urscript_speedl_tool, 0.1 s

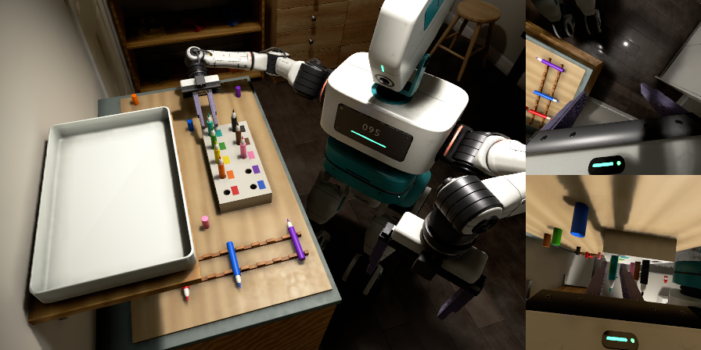R -173 839 911, 25 37 -90, 96 0 26, 31. L 267 658 276, -1 100 -2, 79 0 -61, 128. Base. Camera 929, 0 77 64, 100 0 0

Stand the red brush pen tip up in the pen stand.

speedl(in_tool([-0.121, 0.029, -0.112, -0.10, 0.01, -0.08]), a=5) # right
rq_move(194) # right
speedl(in_tool([0.128, -0.011, 0.123, -0.02, -0.40, 0.00]), a=5) # left
rq_move(0) # left
set_base([0.000, 0.000, 0.00])
